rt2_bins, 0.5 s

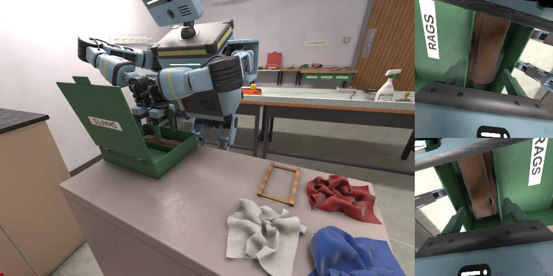R 363 -97 78, 0 0 -100, 100 0 0, 86. L 363 5 77, -1 0 -100, -100 1 1, 85. Base. Camera 946 548 420, -78 -45 -44, -47 88 -5

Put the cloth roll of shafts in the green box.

0 134 127 124 127 128 128 33 134 127 124 128 128 126 32 128 128 128
